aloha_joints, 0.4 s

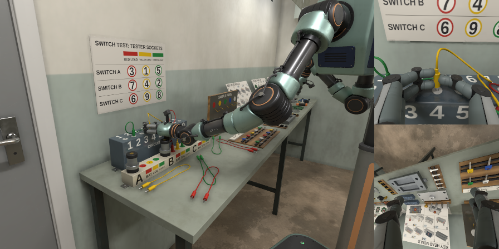R joints -3 11 138 1 -110 -92, 428 -293 223, 42 -15 -89, -6 98 -19, 126, tips 0 -75 146, 12 74 147, -12 74 147. L joints -7 40 67 54 24 78, 555 617 154, 94 34 -1, 34 -94 -4, 4, tips 0 11 129, 12 -11 130, -12 -10 130. Torso joints 822. Base. Camera -305 993 420, 79 -54 -28, -56 -83 1
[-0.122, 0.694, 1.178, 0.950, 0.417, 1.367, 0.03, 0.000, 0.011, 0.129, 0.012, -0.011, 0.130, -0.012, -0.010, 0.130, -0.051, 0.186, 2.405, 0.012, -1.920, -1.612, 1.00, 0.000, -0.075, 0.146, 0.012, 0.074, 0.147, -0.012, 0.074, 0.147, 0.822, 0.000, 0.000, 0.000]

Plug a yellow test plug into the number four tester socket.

[-0.070, 0.650, 1.077, 0.784, 0.446, 1.492, 0.00, 0.000, -0.002, 0.120, 0.012, 0.001, 0.124, -0.012, 0.002, 0.124, -0.045, 0.172, 2.401, -0.002, -1.923, -1.625, 1.00, 0.000, -0.075, 0.146, 0.012, 0.074, 0.147, -0.012, 0.074, 0.147, 0.822, 0.000, 0.000, 0.000]
